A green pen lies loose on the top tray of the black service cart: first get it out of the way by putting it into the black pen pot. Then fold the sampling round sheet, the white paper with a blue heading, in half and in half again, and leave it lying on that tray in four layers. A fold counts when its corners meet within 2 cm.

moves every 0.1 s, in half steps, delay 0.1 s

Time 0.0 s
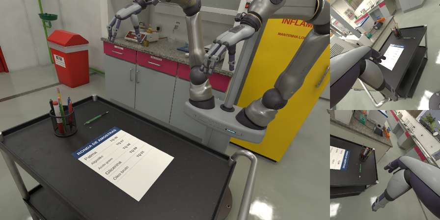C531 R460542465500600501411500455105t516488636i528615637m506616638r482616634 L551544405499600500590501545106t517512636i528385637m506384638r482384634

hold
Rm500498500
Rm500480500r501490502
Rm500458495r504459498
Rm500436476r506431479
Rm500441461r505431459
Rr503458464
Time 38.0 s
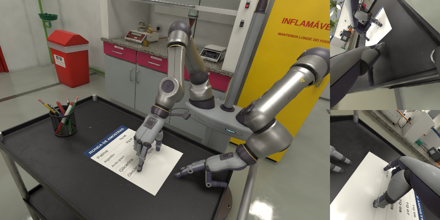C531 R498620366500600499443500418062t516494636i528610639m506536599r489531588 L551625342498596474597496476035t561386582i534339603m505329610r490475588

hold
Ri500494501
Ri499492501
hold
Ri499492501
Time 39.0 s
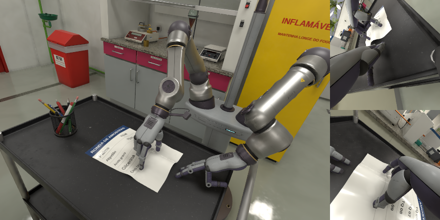C531 R498620366500600498443499418056t516493636i527596639m506536599r489531588 L551625342498596474597496476035t561386582i534339603m505329610r490475588

R501510501503500500500i500496499 Li499501502
Li499501502
Li499501502
hold
Li499501501
L499502504501500499500i499501501
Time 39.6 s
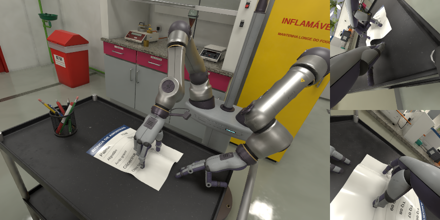C531 R498620366500600499443499418054t517494637i526593638m506536599r489531588 L551625342498596474597496476035t561386582i534339603m506329610r490475588

L495500509501498501500i499501501
L492500512501496501500i499501501
L493500510503498503500
L497500506
hold
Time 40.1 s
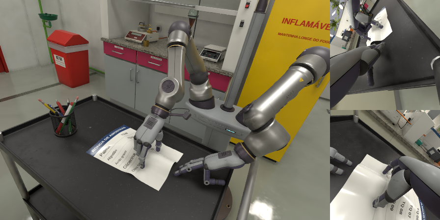C531 R498620366500600499443499418054t517494637i526593638m506536599r489531588 L550625344496597476597499478034t561386582i534341604m505330610r490475588

hold
L497500500
L485500505
L472502512
L465502516501500501500
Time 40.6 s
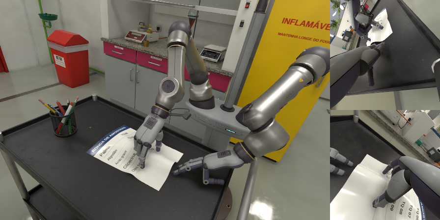C531 R498620366500600499443499418054t517494637i526593638m506536599r489531588 L548625345496597476597498478034t561386582i534341604m505330610r490475588

L466500518
L469502518
L472500515
L485500507
L494500503
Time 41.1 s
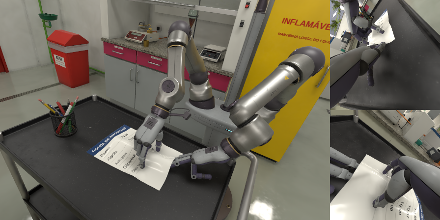C531 R498620366500600499443499418054t517494637i526593638m505536599r489531588 L540625350496597477597499478034t561386582i534341605m506330611r490475588

hold
hold
Ri501509500
Ri501505501
hold
Ri500503501
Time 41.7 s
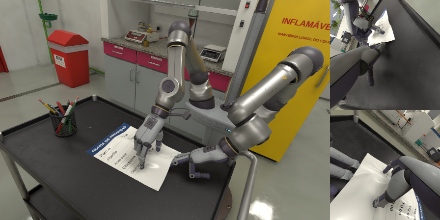C531 R498620366500600500443500418057t517494637i527599639m505536599r489531588 L539626350495597477597499478034t561386582i534341605m505330611r490475588

Ri501504500
Ri501505500
Ri501506500
hold
Ri501505499
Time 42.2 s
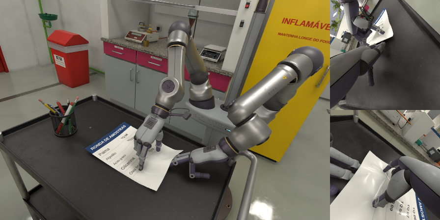C531 R498620366500600499443500418060t517494637i527605639m506536599r489531588 L539626350495597477597499478034t561386582i534341605m505330611r490475588

Ri501508498
Ri501510497
Ri500505499
Ri500499500
Ri500496501
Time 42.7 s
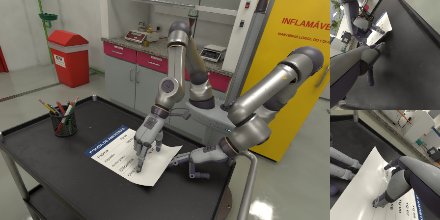C531 R498620366500600500443500418064t517495637i528615637m506536599r489531588 L539626350495597477597499478034t561386582i534341605m505330611r490475588

R501496499
R500480500
R497460500
R493446502
R473456513497500497500
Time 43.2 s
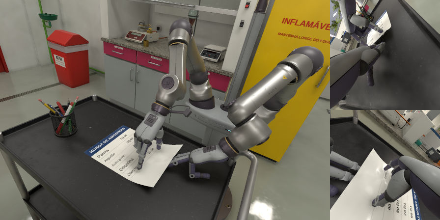C531 R498614366500600500443500418062t519495637i528611638m506536599r489531588 L539626350495597477597499478034t561386582i534341605m506330611r490475588

R454474522496500496500
R466490518
hold
hold
R500500500
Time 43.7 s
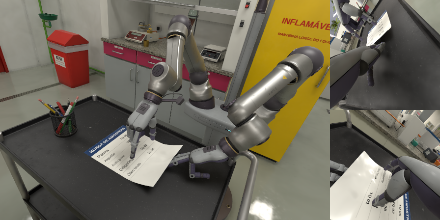C531 R491609370502600498443499418062t519495637i528611638m505536599r489531588 L539626350495597477597499478034t561386582i534341605m505330611r490475588

R489498506499500499500
R464498518498498496500
R444498527498498493500
R438498530496498493500
R439498533496498493500
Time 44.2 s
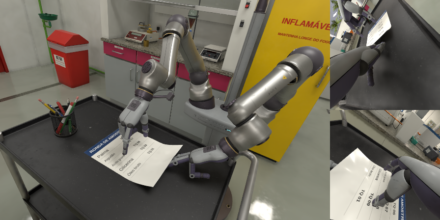C531 R480609375507600495444500417062t519495637i528611638m505536599r489531588 L539626350495597477597499478034t561386582i534341605m505330611r490475588

R440498531497500494500
R440498531497500494500
R440500531497500494500
R440502531497498494500
R441506530498498493500
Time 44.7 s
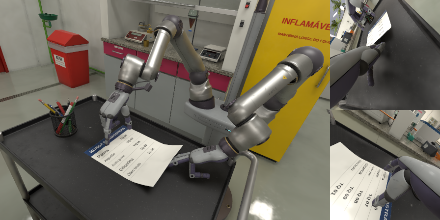C531 R463609384513599492444501417062t519495637i528611638m506536599r489531588 L539626350495597477597499478034t561386582i534341605m506330611r490475588

R444514530
R450528527500500497500
R462528522499500499500
R482516510
hold
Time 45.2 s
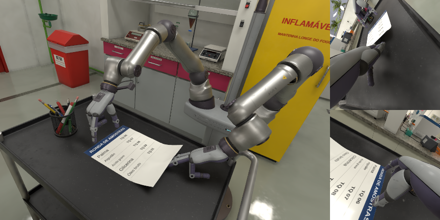C531 R454614389515598491444501417062t519495637i528611638m505536599r489531588 L539626350495597477597499478034t561386582i534341605m505330611r490475588

hold
hold
hold
R500508506
R500518511501502499500
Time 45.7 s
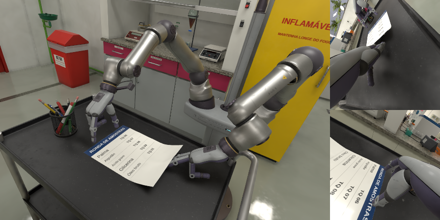C531 R454614389515598491444501417062t519495637i528611638m505536599r489531588 L539626350495597477597499478034t561386582i534341605m505330611r490475588

R500522511501504499500
R502524507
R499522504
R499518501
R500512500
